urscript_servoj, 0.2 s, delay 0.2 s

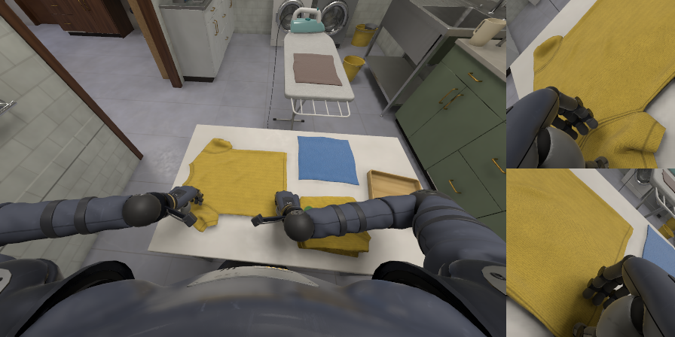R joints 45 39 -100 132 0 -93 98, 335 -97 16, 2 0 -100, 100 -1 2, 30, tips 15 24 124, 21 70 125, 4 69 125, -13 70 122, -28 71 110. L joints 53 72 -97 142 18 -61 72, 321 203 61, -10 1 -99, -95 30 10, 35, tips 15 -22 124, 21 -72 126, 4 -72 125, -13 -72 122, -28 -74 109. Torso joints 734. Base. Head 0 57. Camera 119 0 632, 54 0 -84, 0 -100 0
servoj([0.7770, 0.6866, -1.7502, 2.3063, -0.0072, -1.6161, 1.7151]) # right
rq_move(175) # right
set_thumb([0.015, 0.024, 0.124]) # right
set_index([0.021, 0.070, 0.125]) # right
set_middle([0.004, 0.069, 0.125]) # right
set_ring([-0.013, 0.070, 0.122]) # right
set_little([-0.028, 0.071, 0.110]) # right
servoj([0.9236, 1.2522, -1.6986, 2.4843, 0.3119, -1.0593, 1.2595]) # left
rq_move(161) # left
set_thumb([0.015, -0.022, 0.124]) # left
set_index([0.021, -0.072, 0.126]) # left
set_middle([0.004, -0.072, 0.125]) # left
set_ring([-0.013, -0.072, 0.122]) # left
set_little([-0.028, -0.074, 0.109]) # left
set_torso([0.734])
set_base([0.000, 0.000, 0.0000])
set_head([0.0006, 0.9988])

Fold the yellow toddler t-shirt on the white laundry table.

servoj([0.7734, 0.6878, -1.7561, 2.2995, -0.0155, -1.6104, 1.7167]) # right
rq_move(167) # right
set_thumb([0.014, 0.022, 0.125]) # right
set_middle([0.004, 0.070, 0.125]) # right
set_little([-0.028, 0.072, 0.110]) # right
servoj([0.8424, 1.2405, -1.7157, 2.5037, 0.1372, -1.1047, 1.3666]) # left
set_thumb([0.015, -0.021, 0.124]) # left
set_index([0.021, -0.072, 0.125]) # left
set_ring([-0.013, -0.073, 0.122]) # left
set_little([-0.028, -0.075, 0.109]) # left
set_base([0.000, 0.000, 0.0005])
set_head([-0.0017, 0.9988])
